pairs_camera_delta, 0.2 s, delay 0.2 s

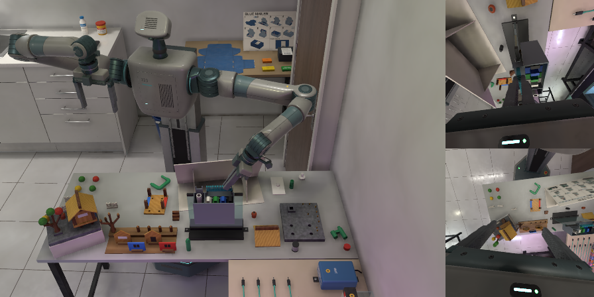R -498 -169 1658, 2 77 63, 96 15 -22, 128. L 17 155 1719, -48 67 57, -1 64 -76, 9. Base. Camera 1491, -2 -77 -63

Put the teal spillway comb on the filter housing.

R: position x=+0 y=+0 z=+0 | L: position x=+0 y=+5 z=+4 rotation rx=-0.1 ry=+0.0 rz=+0.0 grip=-9 | base forward=+0 left=+0 turn_left=+0.0
